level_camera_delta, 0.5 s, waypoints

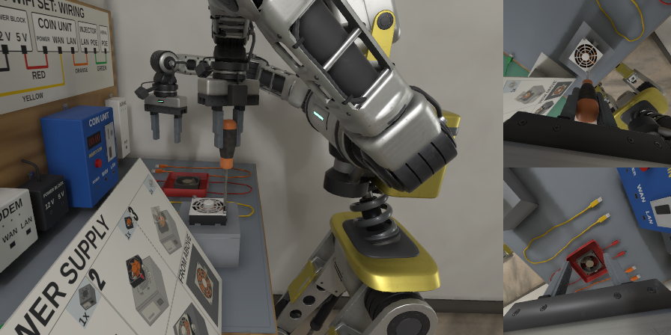R -234 245 902, 0 100 0, -95 0 31, 60. L -38 168 618, 1 100 -2, 86 0 52, 29. Base. Camera 447, 2 34 94, 100 -6 0

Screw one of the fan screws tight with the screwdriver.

R500499499500500500500 L498502500500640499471 B500500500
